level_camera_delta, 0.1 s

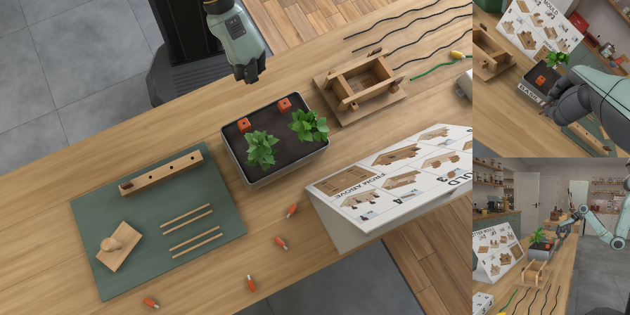R -1 723 438, 0 100 -2, 53 -2 -85, 3, tips 21 49 145, 28 72 149, 5 69 148, -13 48 80. Camera 904, -4 96 28, 100 4 0

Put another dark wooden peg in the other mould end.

R549502517500500499497t501509497i500494498m500496498r500500500
